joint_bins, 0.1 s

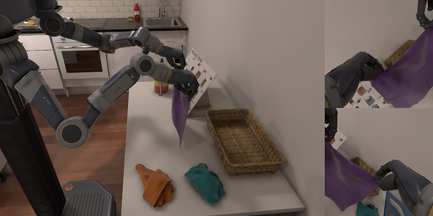R joints 25 48 -43 87 23 -63 13, 663 -135 1173, 36 8 -93, 90 21 37, 0, tips 16 48 121, 23 55 124, 6 55 124, -10 43 56, -22 42 51. L joints 30 62 -69 86 26 -57 38, 663 88 1164, 37 -8 -93, -90 21 -38, 0, tips 16 -61 116, 24 -50 124, 5 -41 118, -10 -43 56, -22 -42 51. Torso joints 747. Base. Camera 499 -874 1604, 7 83 -55, 100 -8 0

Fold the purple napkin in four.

127 128 128 125 128 130 128 0 128 128 128 128 128 128 128 128 128 128 128 128 128 128 128 127 127 128 126 127 130 128 0 128 128 128 128 128 128 128 128 128 128 128 128 128 128 128 128 128 128 128
